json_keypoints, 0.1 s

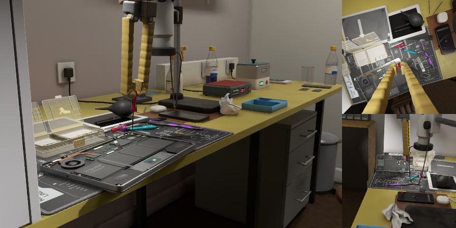R 859 -162 136, 11 -2 -99, -28 -96 -2, 12. Camera 305 569 274, 51 -84 -22, -86 -52 0
{"arm": {"points": [845.5, -160.3, 255.6, 863.6, -146.9, 136.7, 854.7, -177.4, 136.1]}}

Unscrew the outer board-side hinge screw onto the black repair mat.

{"arm": {"points": [845.5, -160.3, 255.4, 865.3, -154.2, 136.7, 852.9, -170.0, 135.6]}}
